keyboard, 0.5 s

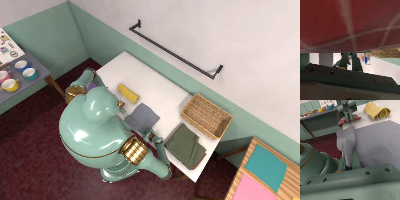R -7 1265 440, -71 39 59, 64 -1 77, 12. L -168 1249 603, 70 41 -58, 69 -19 70, 12. Base. Camera 1288, 5 86 51, 100 -6 0

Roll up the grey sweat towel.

R> d4 r1 s2 x6
